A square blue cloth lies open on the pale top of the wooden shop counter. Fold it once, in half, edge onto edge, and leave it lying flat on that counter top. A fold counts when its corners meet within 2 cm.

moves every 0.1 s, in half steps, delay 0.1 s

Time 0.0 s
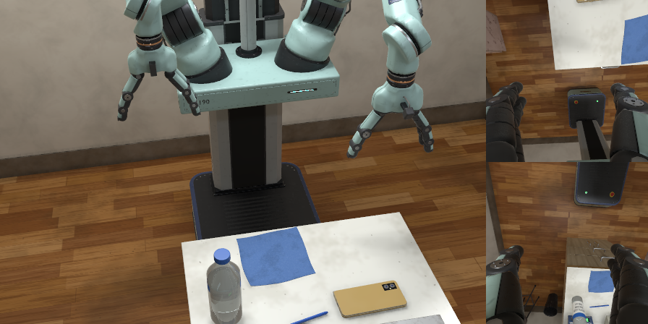C538 R441702558500600500598500517152t500408677i515590678m485590678e416602638 L581715533500600500401500483152t500592677i515409678m485409678e579623619

hold
R509506494500506497500t500504500i500497500m500497500 L492504500496506499500t500496500i500504500m500504500
R519514485500516492500t500507500i500493500m500493500 L477510500492518497500t500493500i500508500m500508500
R530524474500522486500t500510500i500490500m500490500 L460518499489528494500t500490500i500510500m500510500
R540532467500526483500t500510500i500490500m500490500 L448524498485532493500t500490500i500510500m500510500
R546538464500528483500t500509500i500490500m500490500 L443528496485534493500t500491500i500510500m500510500
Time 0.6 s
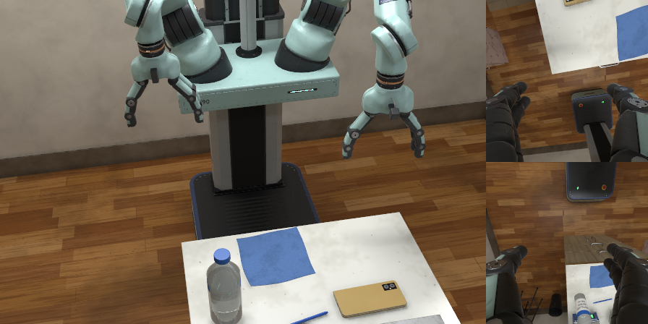C538 R446706554507600500600493505142t500417677i515581679m485581679e417603634 L575718533502600493400502497141t500583677i515419678m485419678e578621621

R547540462499530484500t500507500i500490500m500490500 L443530496483534494500t500493500i500510500m500510500
R547540462497530483500t500506499i500490499m500490499 L443532496483534494500t500494500i500511500m500511500
R546542464499530482500t500506499i500497499m500497499 L445532498483534494500t500494500i500504500m500504500
R543544464499528482500t500506500i500496500m500496500 L446532496485534493500t500493500i500504500m500504500
R543546464497528483500t500497500 L446534496485532493500t500503500i500501500m500501500
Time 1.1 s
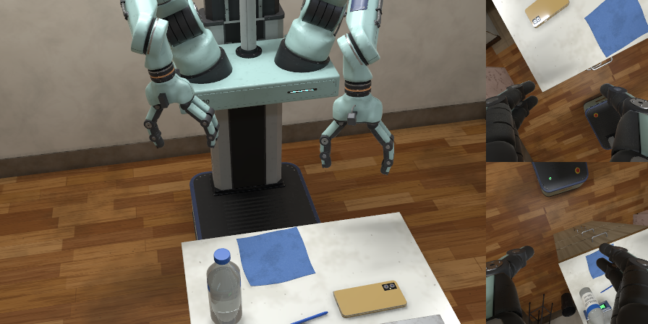C538 R459717544521598497595479479118t500429676i515569678m485569678e420607623 L560727531504597477404510528117t500572677i515432678m485432678e575618624

R543546467497528483500t500500501i500494501m500494501 L448536495483534494500t500500501i500505500m500505500
R543546469499530482500t500500499i500498500m500498500 L449538496483534494500t500501500i500502500m500502500
R541550468499530482500t500505500 L449538496483534494500t500495499
R541552468497530483500i500499500m500499500 L451540495485534493500t500496499i500501500m500501500
R540552469497530483500t500507501i500495500m500495500 L453542495485534493500t500493500i500505500m500505500
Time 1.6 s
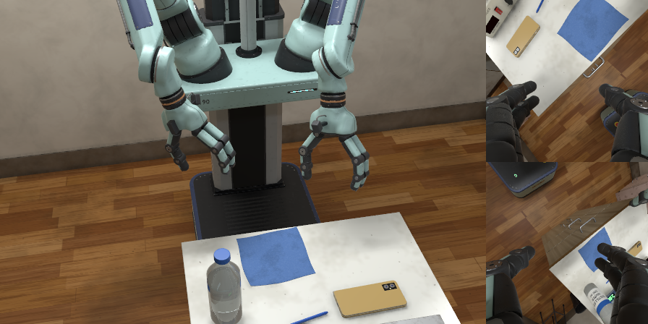C538 R470730535534593489582465455112t500431677i515565678m485565678e422613612 L546736530501593463418522553112t500569677i515435678m485435678e570618623

R539552471499528482500t500499500i500501500m500501500 L453542495485534496500t500498500i500499500m500499500
R536554471499528482500t500501500i500502500m500502500 L455542494485534496500
R534556472497530483500 L456544492483534494500i500497500m500497500
R533554476497528483500 L458544494485532493500
R530550479499526484500 L463542497486528494500
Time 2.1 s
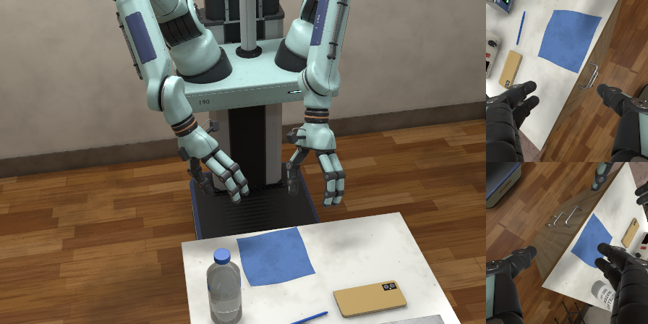C538 R481744527543587478561454436110t500433677i515565678m485565678e422621602 L534748528492587451440535572109t500566677i515435678m485435678e558620618

R527550479499524484500 L466540494486528494500
R530554479499526484500 L466542494486530494500
R530558479499528484500 L466546491483532494500
R529558481499530484500 L468546490483534494500
R523554483499528484500 L472542491483532494500
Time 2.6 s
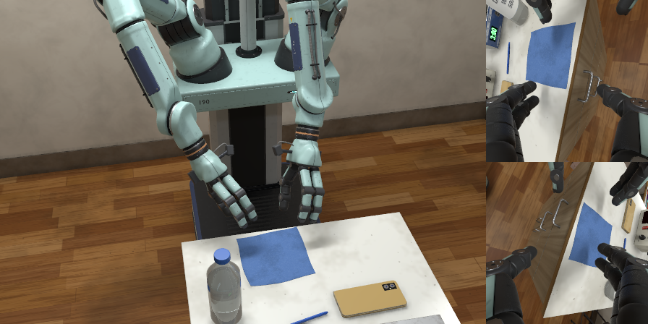C538 R489758521548581467537447424110t500433677i515566678m485566678e418634591 L525760526482581444464548580109t500567677i515435678m485435678e530628615

R519544488497524486500 L479536493486528494500
R514530492497518489500 L485526496489522494500
R507514496499510493500 L493514498
hold
L500500500499500501500
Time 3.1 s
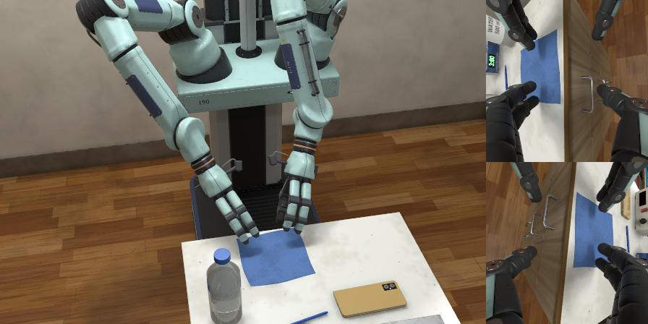C538 R492766518550576458519444420110t500433677i515566678m485566678e411648584 L520767524475576440481557580109t500567677i515435678m485435678e520638610

hold
hold
R500516500 L499514501
R497530500500498500500 L496528501
R497532497 L497532500
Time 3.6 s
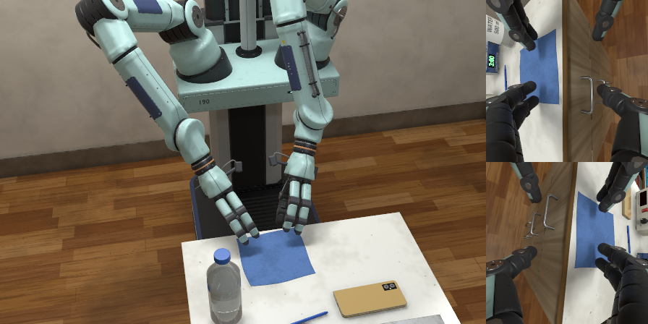C538 R492768518550576458519444420110t500433677i515566678m485566678e410649584 L520768525474576440481557580109t500567677i515435678m485435678e520639610

R499522499 L499524499e489520491
R500514500 L501514501e490514496
R500510500 L501510501e494510497
R499508501m500499500 Le499504499
L500504500
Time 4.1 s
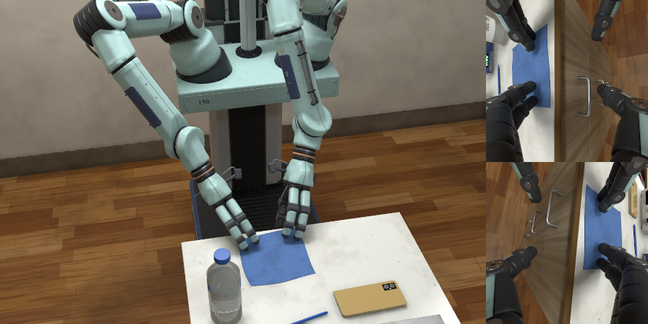C538 R492773518550576458520443420111t500433677i515566678m485568678e408655582 L519773524474575440481557580110t500567677i515435678m485432678e518644608

Rm500496501 Lm500503500
Rt500499500m500495501
R501504501m500494501 L501504501
R504504510503502500500 L506504509t500501500m500504501
R510504521503506500500m500493501 L511502520503504500500
R514504534503508500500m500492501 L517502529503506500500m500506501
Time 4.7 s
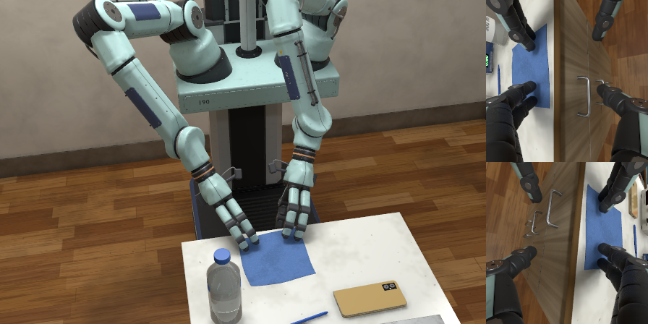C538 R492773518550576458519443420112t500433677i515566678m485569678e408655582 L520773525474575440481558580111t500566677i515435678m485431677e517645608

R516504540501508501500m500491501 L519502529501508501500m500507501
R512504533m500490501 L515504524
R510502521503504500500e499502499 L511502517m500507501
R506492511m500490501 L506490509503502500500e506488506
R501482504m500490501 L503480503m500508501e507482510
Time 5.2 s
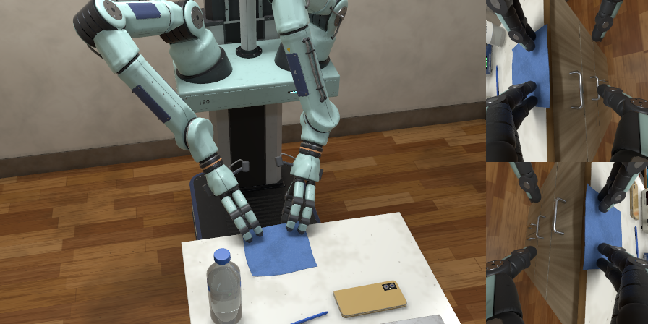C538 R495773526547575455514442419111t500433677i515566678m485567678e408655582 L523773531471575441485557581110t500567677i515435678m485433678e520642608

R501484501 L503484500
R500492500m500499500 Lm500498500
Rm500505500 Lm500496500
Rm500507500
L500498500m500497500
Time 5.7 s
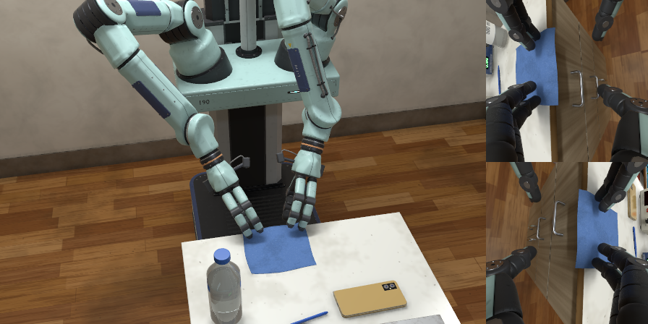C538 R495771526547576455514443419109t500433677i515566678m485561679e408652583 L524771531471576442486556581109t500567677i515435678m485437679e521640609

Rt500503500i500499500m500499500 Lt500497500i500501500m500500499
R500500494497500500500t500506500i500496500 L502500493497500500500t500494500i500504500m500503500
R502500484493500498500t500506500 L503500486493500498500
R502500470493500498500i500496500m500496500 L509500472493500498500i500504500m500504500
R502500459493500498500i500496500 L509500461493500498500i500504500m500504500
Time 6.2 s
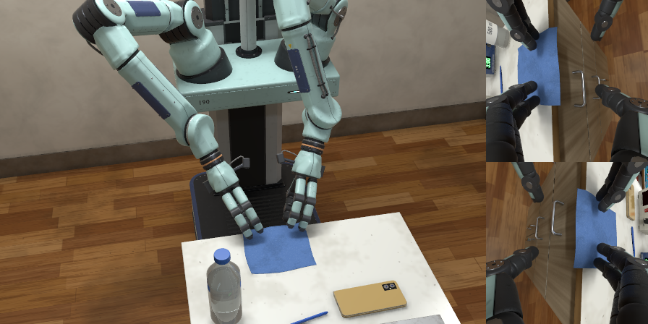C538 R496770524548574453514441421102t500438677i515562678m485562679e407655583 L524770529471574440486559580101t500562677i515438678m485438679e521642608

R506498455493500498500i500496500m500496500 L513500454492500500500t500499500i500504500e502522484
R505498456493500498500t500502500i500496500m500496500 L512500458492500500500t500498500i500505500m500504500
R502498465492500497500t500503500i500496500 L508498468493500498500t500497500i500505500m500504500
R502498476490500498500t500503500i500496500m500496500 L506498477493500498500t500497500i500505500m500504500
R502496490492500500500t500503500i500495500m500496500 L503496489490500498500t500497500i500505500m500504500
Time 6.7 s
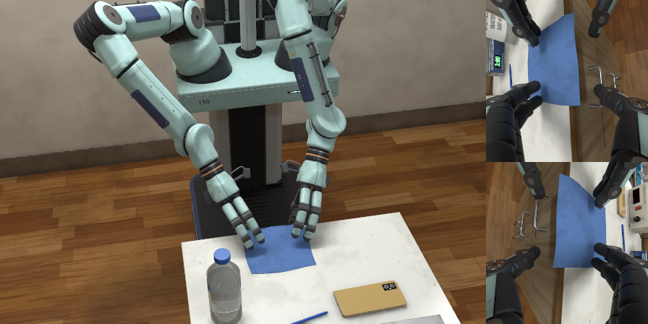C538 R496770514549571449513436424095t500440677i515558678m485557679e408658581 L527770519472571436486563576094t500560677i515443678m485443678e522646605

R500496500493500498500t500503500i500495500m500496500 L501496499t500497500i500505500m500504500
R499496504t500503500i500495500m500496500 L501494504496498499500t500497500i500505500m500504500
R499494504t500503500i500495500m500496500 L500492506t500497500i500505500m500504500
R499492504t500503500i500495500m500496500 L498492507t500497500i500505500m500505500
R500490506t500504500i500495500m500495500 L500492506t500496500i500505500m500505500
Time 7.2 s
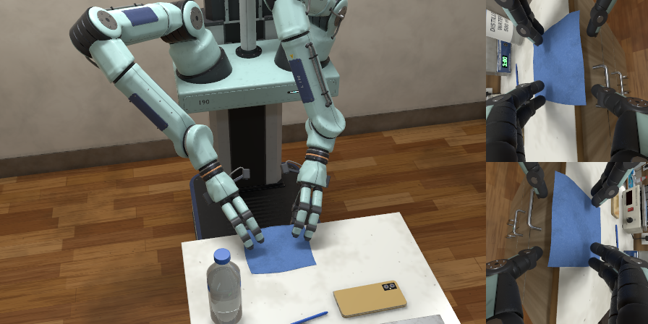C538 R496769513549568446513433427085t500444677i515551678m485552679e405661581 L527769518473568432487567573084t500556677i515450678m485448678e520646605

R498490507t500504500i500495500m500495500 L499492504t500495500i500505500m500505500
R498492507t500505500i500495500m500495500 L499490504i500505500m500505500
R500492506t500505500i500495500m500495500 L500488506t500495500i500505500m500505500
R500490506t500505500i500495500m500495500 L498490507t500495500i500505500m500505500
R500488506t500505500i500495500m500495500 L498490507t500495500i500505500m500505500
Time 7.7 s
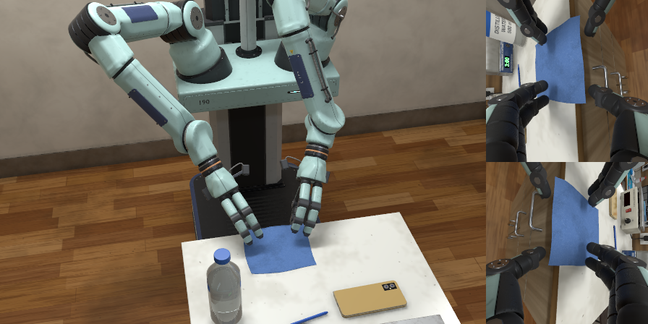C538 R496767514549568446513433427072t500450677i515544678m485545679e404659582 L527766520473568432487567573071t500550677i515457678m485455678e520644607

R499488504t500505500i500495500m500495500 L500490506t500495500i500505500m500505500
R500490506t500505500i500495500m500494500 L500490506t500495500i500505500m500506500
R500490506t500505500i500494500m500494500 L497490506t500495500i500506500m500506500
R498490507t500505500i500494500m500494500 L497490506t500495500i500506500m500506500e494494506
R498492507t500505500i500494500m500494500 L500492506t500495500i500506500m500506500e494496506
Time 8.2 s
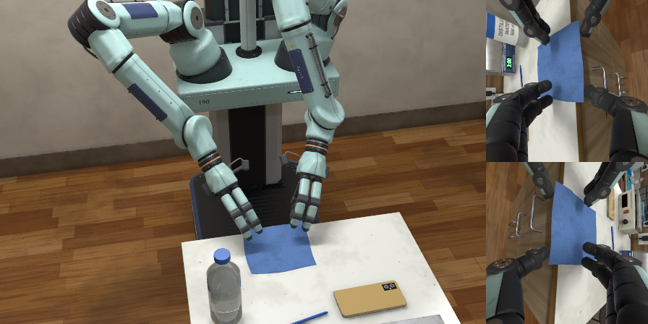C538 R496764516549568446513433427056t500458677i515536678m485537679e404655584 L526763521473568432487567573054t500542677i515465678m485464679e520641609

R499494504t500505500i500494500m500494500 L500496506t500495500i500506500m500506500
R499496504t500506500i500494500m500494500 L500496506t500494500i500506500m500506500
R500494506t500506500i500494500m500494500 L499494504t500494500i500506500m500506500
Rt500506500i500494500m500494500 L499496504t500494500i500506500m500506500
R500498503t500506500i500494500m500494500 L500498503t500494500i500506500m500506500
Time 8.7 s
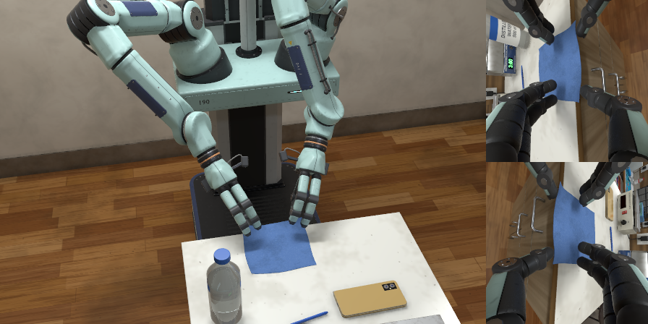C538 R496762517549568446513433427040t500466677i515528678m485529679e404654585 L526762523473568432487567573039t500534677i515473678m485471679e519640610

R500500503t500506500i500494500m500494500 L500500503t500494500i500506500m500506500
R499500504t500506500i500494500m500494500 L500500503t500494500i500506500m500506500
R499502504t500506500i500494500m500494500 L499502504t500494500i500506500m500506500
R499502504t500506500i500494500m500494500 L500502506t500494500i500506500m500506500
R500504506t500506500i500494500m500494500 L500504506t500494500i500506500m500506500
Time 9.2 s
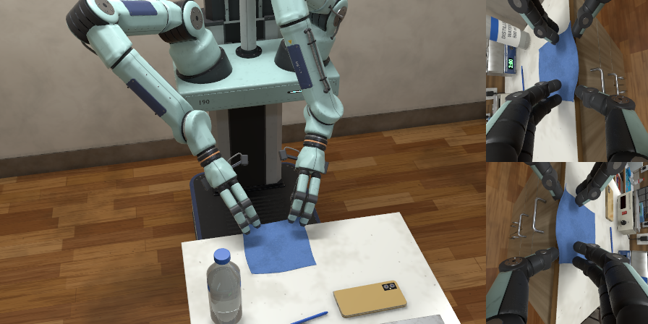C538 R495762518549568446513433427023t500475677i515519678m485520679e403654585 L526762524473568432487567573022t500525677i515482678m485480679e519639610

Rt500506500i500494500m500493500 L500504506t500494500i500506500m500506500
R500502503t500506500i500494500m500493500 Lt500494500i500506500m500506500
Rt500506500i500494500m500493500 Lt500494500i500506500m500506500
Rt500506499i500494499m500493499 Lt500494500i500506500m500507500
Rt500506499i500494499m500493499 Lt500494500i500506500m500507500
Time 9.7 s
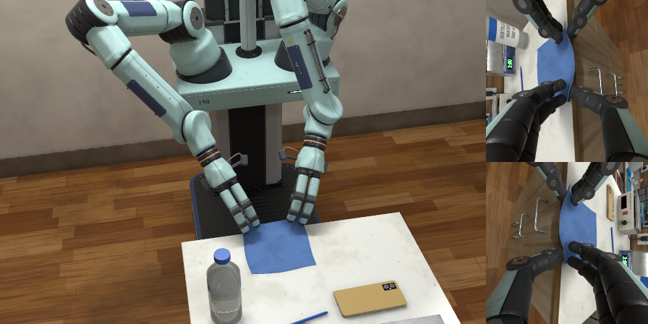C538 R495763519549568446513433427005t500484677i515511679m485511679e403654585 L526763525473568432487567573004t500516677i515490679m485489679e519640610

Rt500505500i500494500m500494500 Lt500494499i500505499m500507499
Rt500504500i500495500m500496500 Lt500494499
Rt500505500 Lt500494499
Rt500502499i500498499 Lt500497499i500503499
Rt500506498i500495498m500494498 Lt500494497i500507497m500507497
Rt500509496i500492497m500491496 Lt500490495i500510496m500511495e530490493
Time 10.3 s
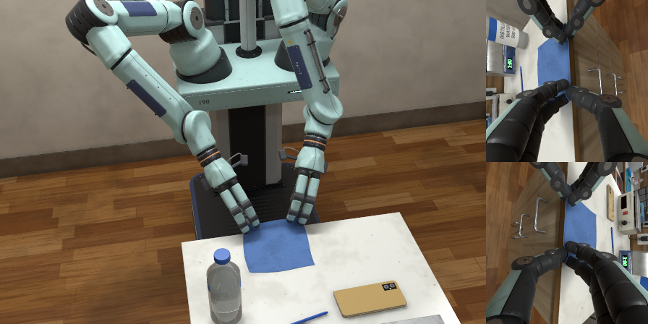C538 R495763519549568446513433427000t500488678i515505679m485506680e403654585 L526763525473568432487567573000t500511677i515494679m485494679e519640610

Rt500512495i500490496m500489495 Lt500489495i500510496e557480489
Le568480490
Le567484491
Le565486492
R500500500 Le564490491
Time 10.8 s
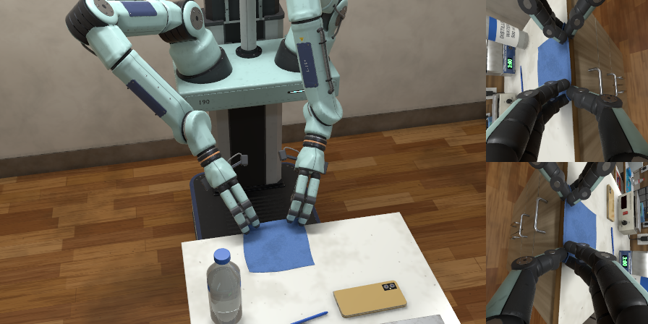C538 R495763519549568446513433427000t500488677i515504679m485506679e403654585 L526763525473568432487567573000t500511677i515496678m485494679e531636608

Le562492492
L500500500e561496494
Le561498494
Le558500494
Le557502495
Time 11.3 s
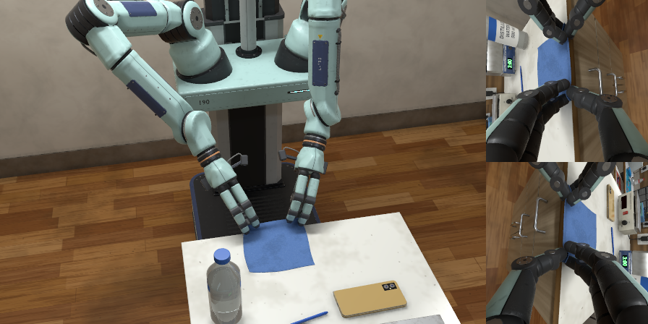C538 R495763519549568446513433427000t500488677i515504679m485506679e403654585 L526763525473568432487567573000t500511677i515496678m485494679e547634607

Le554506495
Le552506496
R500492494507500502500 L502490493508502503500
R502482487517500503500 L502480484518502504500
R503474480521502505500 L505474479521502505500
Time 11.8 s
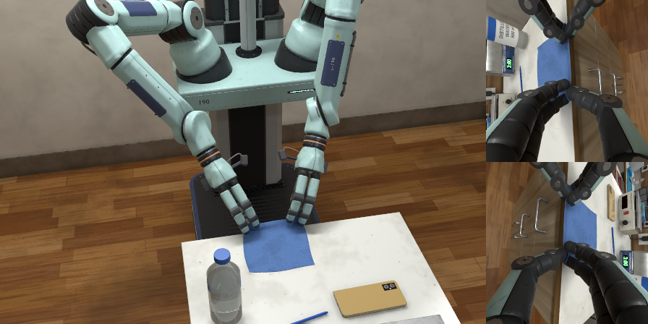C538 R495762518549570448513435425000t500488677i515504679m485506679e407649585 L526762524472570435486564575000t500511677i515496678m485494679e563633607

R505476479518502504500 L505476479520502503500
R505478479518500504500 L503476477517502503500
R505480476517500503500 L503480475517502503500
R506478472517502503500 L506484469517500503500
R505484470517502503500 L508486468517500503500
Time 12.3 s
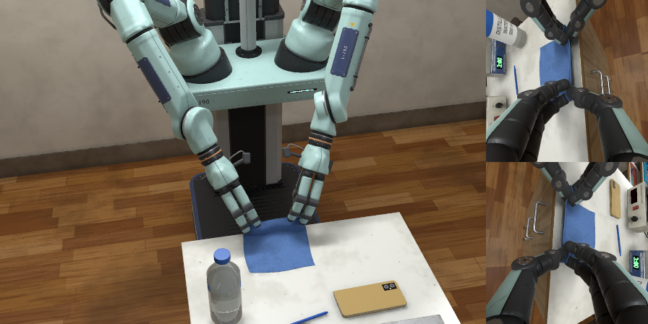C538 R496757513547578459514448416000t500488677i515504679m485506679e424637587 L527756518469579447486552584000t500511677i515496678m485494679e572634608

R506484463518502504500 L505488465518502504500
R506490458521502505500 L506490458521502505500
R508494453524500505500 L509494449523502503500
R506504452524500505500 L508500448523502503500
R505510453521502505500 L505508451521502505500
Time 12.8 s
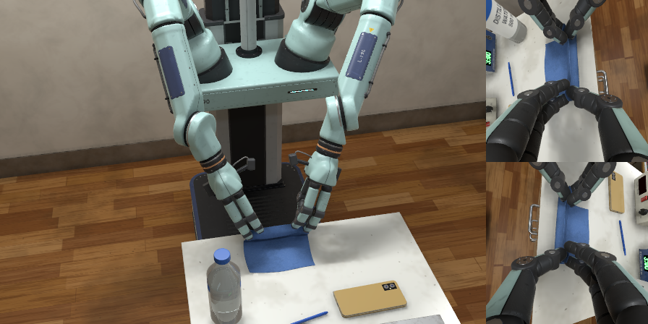C538 R498754504544586474515465408000t500488677i515504679m485506679e447636585 L529754508467586462486535592000t500511677i515496678m485494679e581645603

R508514456520502503500 L506514452520500503500
R508518459520502503500 L508518456520500503500
R505520465517502503500 L503520463517500503500
R503522469516502502500 L505522468514500503500
R503520475513500502500 L505520470513500502500
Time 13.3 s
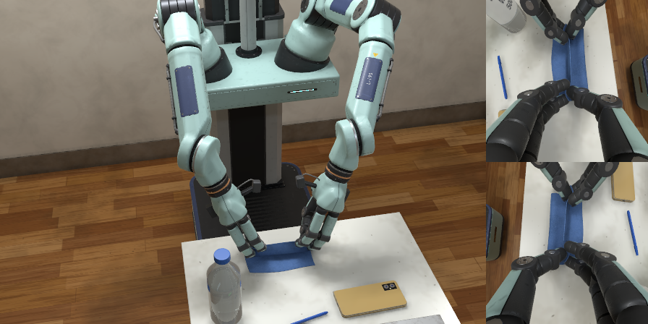C538 R499757493540591490514483402000t500488677i515504679m485506679e458652577 L530758496464591479486517598000t500511677i515496678m485494679e576664592

R502520482510500502500 L503518477511500500500
R502512490506500500500 L500512489506500500500
hold
R500498500 L501498499500500500500
hold
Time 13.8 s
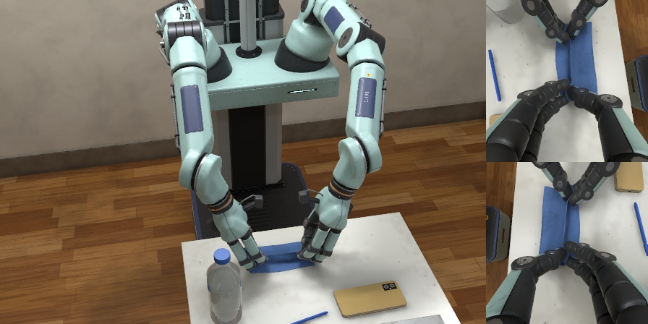C538 R500761489540592497514491401000t500488677i515504679m485506679e460664572 L531761492463592486486509599000t500511677i515496678m485494679e568678588

hold
hold
hold
hold
R501500496t500511495i500493496m500491496 L500500497t500490496i500507497m500509496
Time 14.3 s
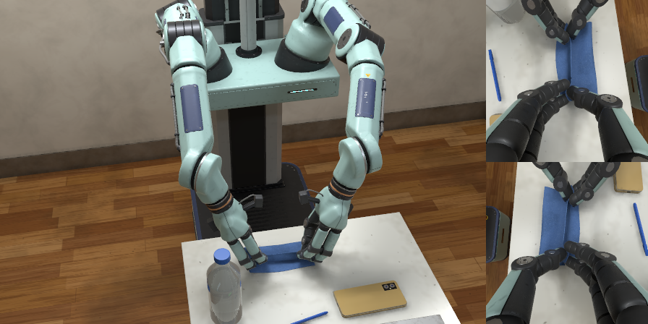C538 R500761489540592497514491401000t500488677i515504679m485506679e460664572 L531761492463592486486509599000t500511677i515496678m485494679e568679588

R502498493t500501497i500503498m500502498 L501498496t500500498i500496499m500498498
R502500493t500486499i500520500m500518499 L500498494t500515500i500480500m500482500
R502500493t500478500i500525500m500520499 L500498492t500523500i500476500m500480499
R502500493t500479501i500524501m500524500 L500500492t500522500i500477500m500476500
R502500493i500515500 L502500493t500512500i500485500
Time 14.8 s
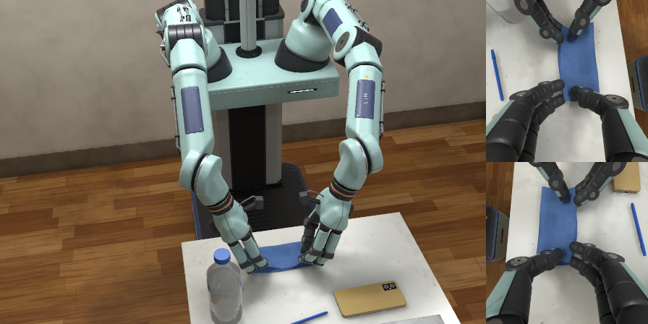C538 R500761487540592497514491401018t500478676i515518678m485517678e460667572 L531761491463592486486509599017t500522677i515482678m485482678e566681587

R502498493i500507500 L502498493
R502498493 L500498494
R502498493 L499500493i500499500
R500498494 L500496492
R500490494496500499500 L502492493496500499500
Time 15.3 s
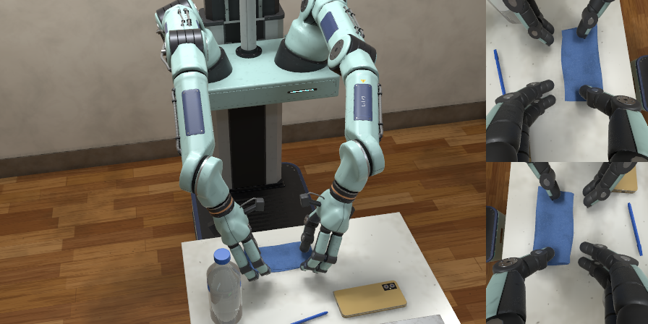C538 R500761485540592497514491401044t500466677i515532678m485533678e460670571 L531761488463592486486509599044t500534677i515468678m485467678e561688586

R500482494490500498500 L503484494490500498500
R501470499486500497500 L503470500486500497500
R499462501484500498500 L503462503484500498500
R494454508483500497500 L500452508483500497500
R491444517483500497500 L501444518483500497500
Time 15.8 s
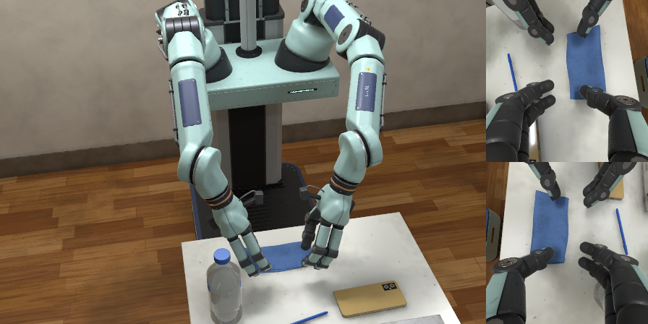C538 R500754484541590488514480403044t500466677i515532678m485533678e458656575 L532754488464591477486519597044t500534677i515468678m485467678e571669590

R490436524484500498500 L501436527483500497500
R487428535486500497500 L502430540484500498500
R482426545487500498500 L502426551487500498500
R480436545490500498500 L502436551490500498500
R485454539493500498500 L499454542
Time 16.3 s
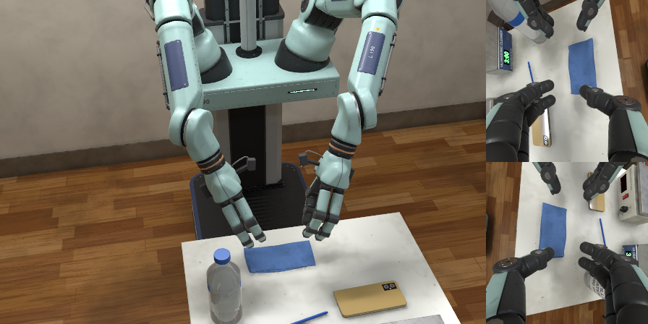C538 R497736492543587475513467407044t500466677i515532678m485533678e450633588 L532736497466587464486533593044t500534677i515468678m485467678e580644603

R490478521 L501480524499500499500
R496494507 L500494508
hold
hold
hold
